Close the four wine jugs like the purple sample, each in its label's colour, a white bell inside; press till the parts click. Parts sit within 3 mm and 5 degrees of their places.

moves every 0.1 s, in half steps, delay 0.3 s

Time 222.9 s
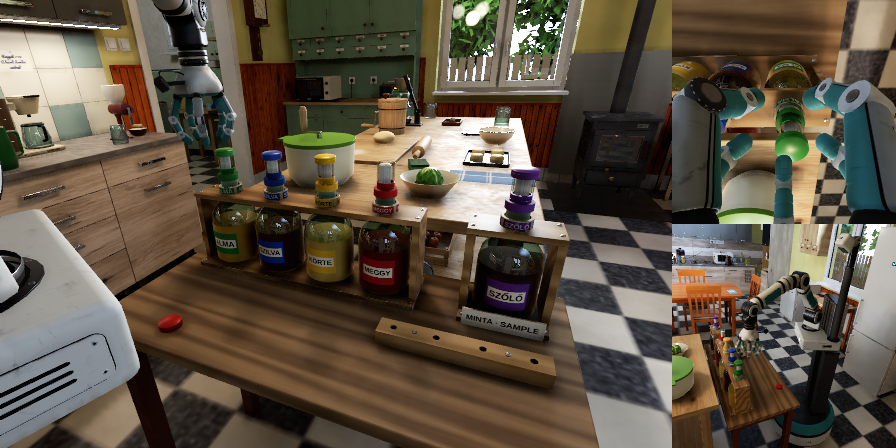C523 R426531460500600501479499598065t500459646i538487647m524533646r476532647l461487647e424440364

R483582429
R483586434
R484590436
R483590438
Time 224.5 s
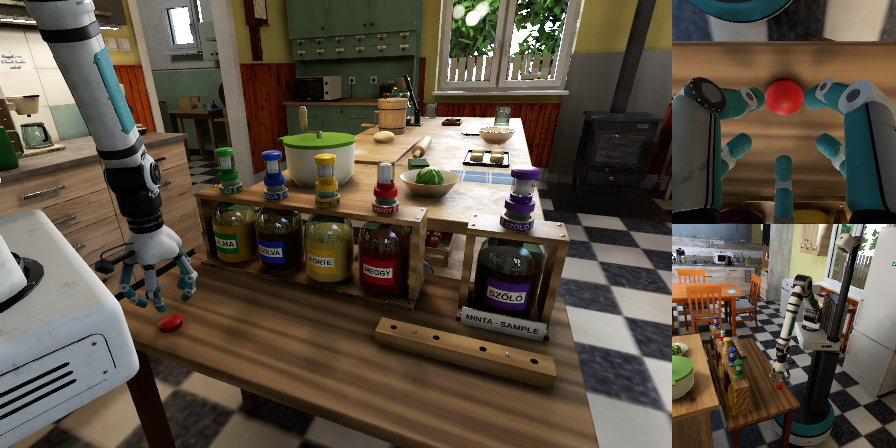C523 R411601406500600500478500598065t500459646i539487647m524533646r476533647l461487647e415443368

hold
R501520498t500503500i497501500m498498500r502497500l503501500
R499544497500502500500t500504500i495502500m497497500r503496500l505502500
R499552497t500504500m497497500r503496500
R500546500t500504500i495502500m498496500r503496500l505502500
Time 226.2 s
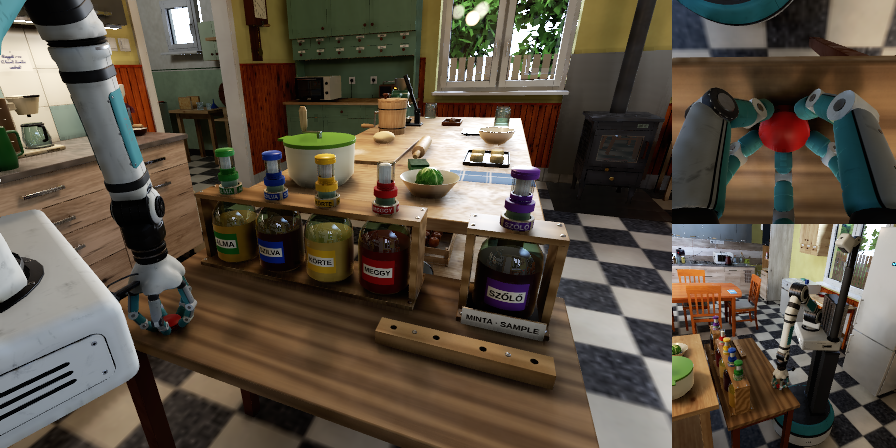C523 R410615405500600500479500598040t500472646i527492646m517523646r483522646l474491646e413454378

R550434515t500537472
R566426518l549517452
R574422519
R576422520
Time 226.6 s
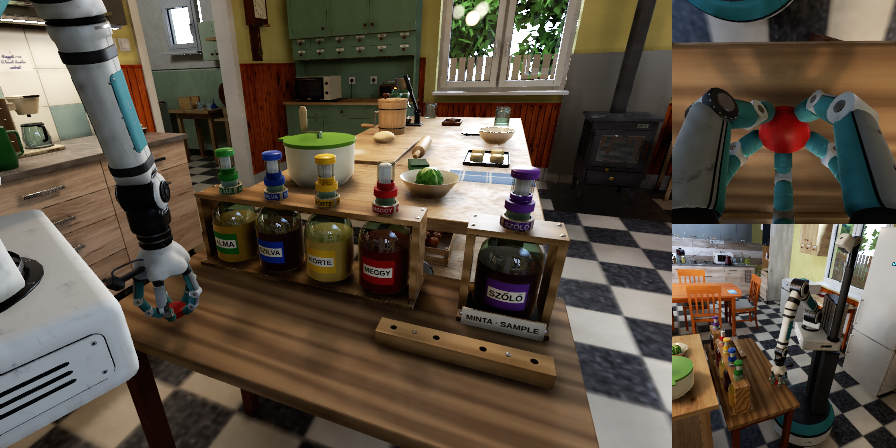C523 R415606407500600500479500598039t500473645i526493645m516523645r483522646l474491646e417449374

R578422521
R579424519
R581424520
R582426518
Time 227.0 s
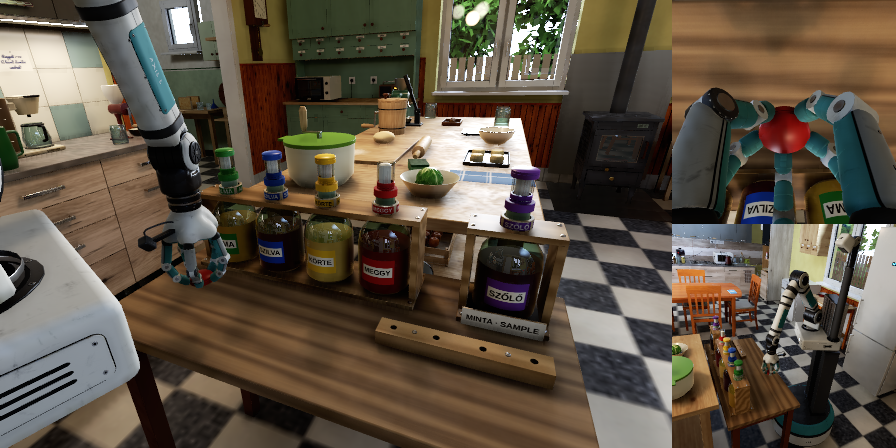C523 R431590412500600500479500598039t500473645i526493645m516523645r483522646l474492646e426439363

R582426516
R582428516
R584428517
R586430518
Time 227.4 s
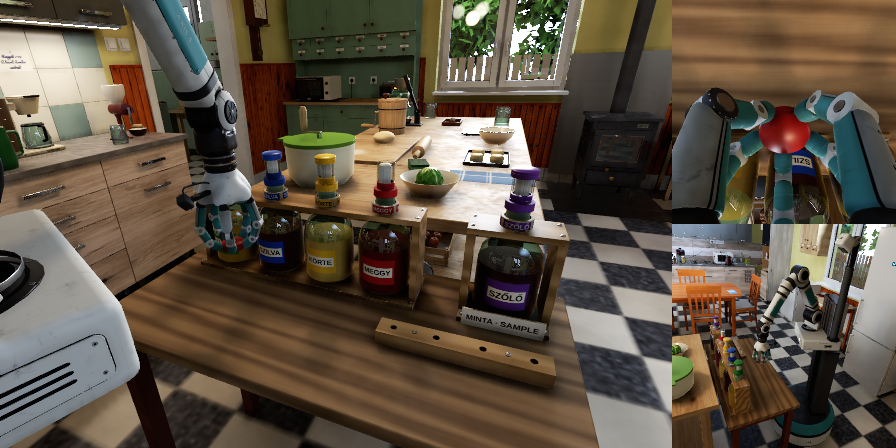C523 R449573416500600500479500598039t500473645i526493645m516523645r483522646l474492646e432433353

R586432518
R588436519
R590438519
R592440520
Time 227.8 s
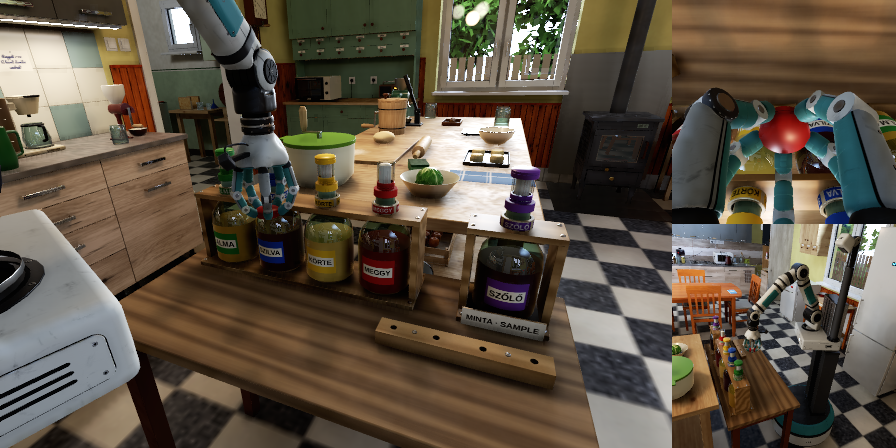C523 R468558420500600500479500598039t500473645i526493645m516523645r483522646l474492646e437431347

R593444521
R595448522
R597452523500500500500i450513454m472458453r533458450
R598456525
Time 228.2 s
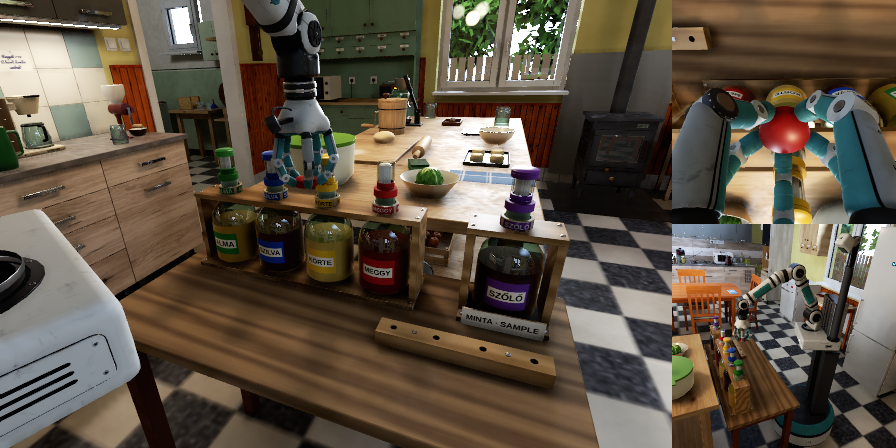C523 R488545425500600500479500598039t500473645i526493645m516523645r483522646l474492646e443432347

R597460527
R589468526
R578474521
R560480517
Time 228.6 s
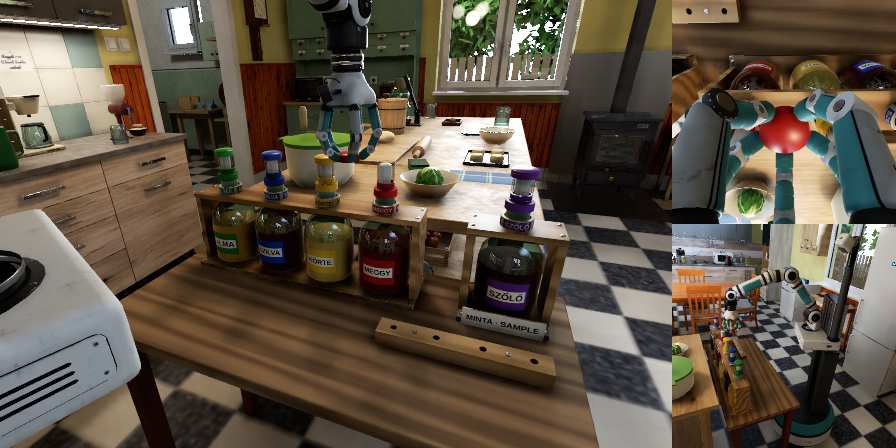C523 R510535431499600500479500598039t500473645i526492645m517523645r484523646l474492646e452438352

R541486511
R520492504
hold
hold
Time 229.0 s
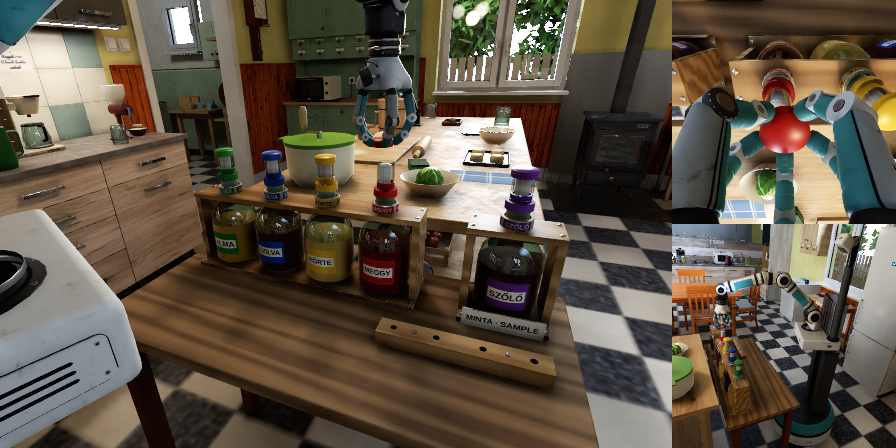C523 R525530436499600500479500598039t500473645i526492645m517523645r484523646l474493646e462447358

hold
R502514496m469459453r530457450l549515452
R502530496
R502538496
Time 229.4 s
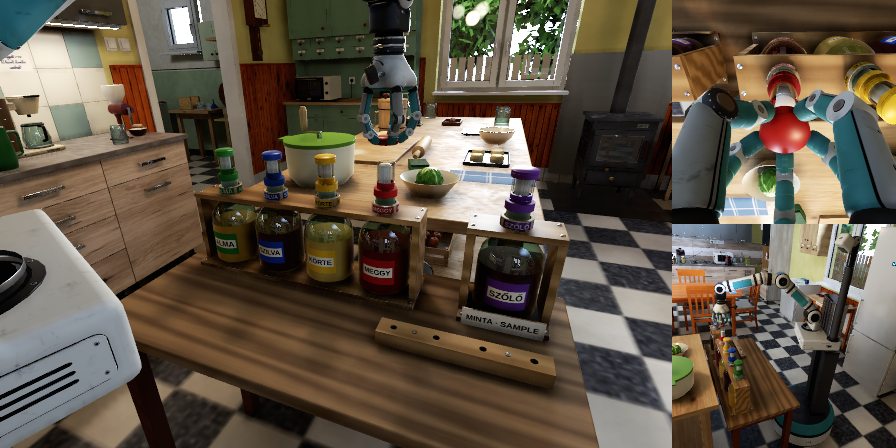C523 R527529436500600500479500598039t500473645i526492645m517523645r484523646l474493646e463448359

R500534496
R500526496
R499518497
R499514497
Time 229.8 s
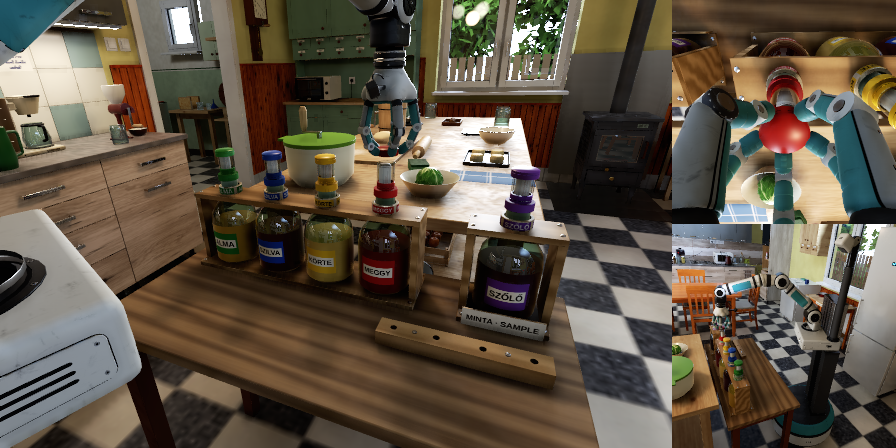C523 R527536436500600500479500598039t500473645i526492645m516523645r483522646l474492646e464450359

R500510496
R502504496
hold
hold
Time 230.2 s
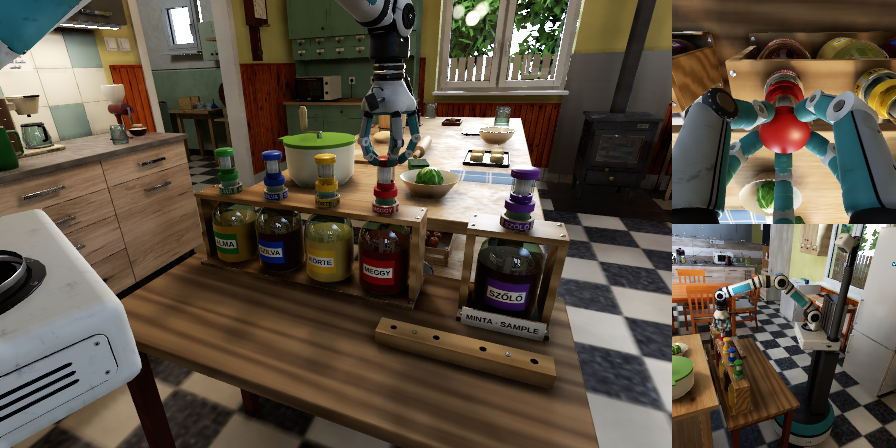C523 R527541436500600500479500598039t500473645i526492645m516523645r483522646l474492646e464450360

Rt500530481i458511469m475465468r527464466l541514468
R501500498t500511495i483504493m490486492r511485492l517506492
Rt500499500i499500500m499500500r500499500l501500500
Ri500500499m500501500r499500500l499500500
Ri500500499
Rt500500499r500500499
